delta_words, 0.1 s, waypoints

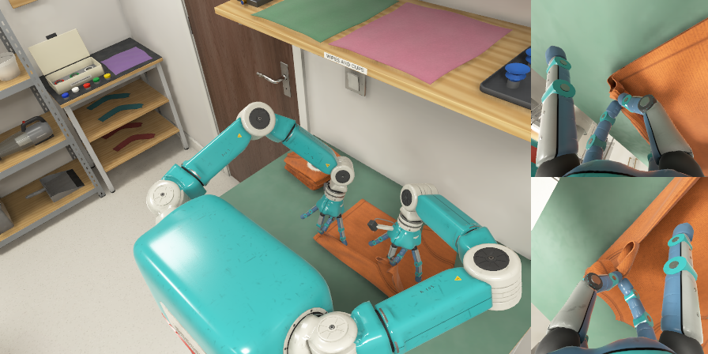R 215 996 679, -25 95 -19, 74 32 59, 0, tips 0 -5 123, 81 0 120, 0 7 123, -75 0 122. L 36 1045 848, -32 92 -24, 61 39 69, 0, tips 0 7 123, 81 0 120, 0 -6 123, -81 0 120. Base. Camera 1895, -10 68 73, 99 14 0

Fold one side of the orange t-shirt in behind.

R right 18 down 14 away 14 tipaway 1 tipright 1 open 1t500530473i504500497m500460458r500500500 L right 6 down 4 away 6 tipnear 1 ccw 1 tipleft 3 open 1t500469473i504500497m500539458r497500498
